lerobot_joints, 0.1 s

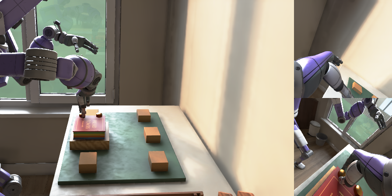R joints 140 55 -123 114 -54 45 125, 427 -124 104, 0 0 -100, -4 100 0, 8, tips 12 30 123, 15 64 125, 6 43 72, -10 40 63. L joints 49 45 23 127 68 -79 73, 504 267 309, 39 -80 -45, -90 -44 0, 96, tips 15 12 123, 21 -106 124, 4 -106 125, -13 -107 122. Torso joints 376. Base. Camera 262 -1482 625, 30 90 -31, 95 -30 5
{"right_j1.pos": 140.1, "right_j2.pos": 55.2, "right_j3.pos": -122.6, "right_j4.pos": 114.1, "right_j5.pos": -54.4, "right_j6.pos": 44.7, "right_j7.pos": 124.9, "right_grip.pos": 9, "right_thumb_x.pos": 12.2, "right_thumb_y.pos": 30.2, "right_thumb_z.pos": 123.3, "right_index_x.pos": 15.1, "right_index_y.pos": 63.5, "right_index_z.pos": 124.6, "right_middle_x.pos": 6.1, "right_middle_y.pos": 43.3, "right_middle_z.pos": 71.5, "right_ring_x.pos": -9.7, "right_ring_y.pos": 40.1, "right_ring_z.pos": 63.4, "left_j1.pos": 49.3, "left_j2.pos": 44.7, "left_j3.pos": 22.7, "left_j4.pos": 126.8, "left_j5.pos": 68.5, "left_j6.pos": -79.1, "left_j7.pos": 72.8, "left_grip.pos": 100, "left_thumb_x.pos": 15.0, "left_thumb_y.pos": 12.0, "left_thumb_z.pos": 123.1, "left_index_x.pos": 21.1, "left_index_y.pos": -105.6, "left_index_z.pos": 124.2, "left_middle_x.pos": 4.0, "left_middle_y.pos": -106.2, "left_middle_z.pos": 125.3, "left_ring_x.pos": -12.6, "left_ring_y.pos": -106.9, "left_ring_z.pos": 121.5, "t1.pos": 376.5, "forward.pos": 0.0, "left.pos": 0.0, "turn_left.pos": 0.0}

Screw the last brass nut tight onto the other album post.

{"right_j1.pos": 142.4, "right_j2.pos": 56.9, "right_j3.pos": -125.5, "right_j4.pos": 118.0, "right_j5.pos": -61.4, "right_j6.pos": 38.6, "right_j7.pos": 138.1, "right_grip.pos": 0, "right_thumb_x.pos": 18.7, "right_thumb_y.pos": 59.8, "right_thumb_z.pos": 112.0, "right_index_x.pos": 20.8, "right_index_y.pos": 34.9, "right_index_z.pos": 112.2, "right_middle_x.pos": 6.0, "right_middle_y.pos": 43.3, "right_middle_z.pos": 69.2, "right_ring_x.pos": -9.7, "right_ring_y.pos": 40.2, "right_ring_z.pos": 61.1, "left_j1.pos": 49.0, "left_j2.pos": 44.5, "left_j3.pos": 22.7, "left_j4.pos": 126.9, "left_j5.pos": 68.3, "left_j6.pos": -79.0, "left_j7.pos": 72.7, "left_grip.pos": 100, "left_thumb_x.pos": 15.0, "left_thumb_y.pos": 12.0, "left_thumb_z.pos": 123.1, "left_index_x.pos": 21.1, "left_index_y.pos": -105.6, "left_index_z.pos": 124.2, "left_middle_x.pos": 4.0, "left_middle_y.pos": -106.2, "left_middle_z.pos": 125.3, "left_ring_x.pos": -12.6, "left_ring_y.pos": -106.9, "left_ring_z.pos": 121.5, "t1.pos": 378.3, "forward.pos": 0.0, "left.pos": 0.1, "turn_left.pos": 0.0}
